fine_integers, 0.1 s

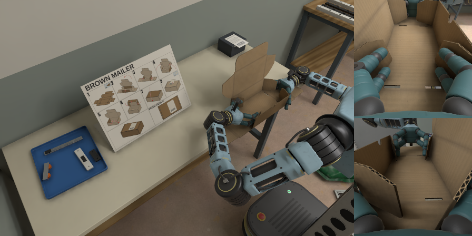R 429 -92 827, 2 100 -8, 100 -2 0, 112, tips 19 -92 115, 19 88 118, -19 92 115, -19 -89 118. L 426 82 836, 0 -93 -36, -100 -1 0, 79, tips 19 48 131, 19 -48 131, -19 -48 131, -19 48 131. Base. Camera -35 801 1720, 53 -38 -75, -60 -80 -2
42884,-9180,82657,-12791,-12566,-11838,11170,1852,-9221,11481,1857,8774,11822,-1857,9154,11537,-1857,-8858,11762,42598,8239,83624,14819,-14699,10125,7941,1888,4777,13068,1857,-4783,13080,-1857,-4843,13079,-1857,4844,13132,0,0,0

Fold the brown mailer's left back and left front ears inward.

42885,-9104,82414,-12708,-12523,-11890,11170,1852,-9017,11624,1857,8092,12303,-1857,9232,11473,-1857,-8558,11993,42607,12243,83829,15215,-15220,9763,8377,1887,5031,13096,1857,-4947,13053,-1857,-4914,13092,-1857,4823,13128,10,0,3
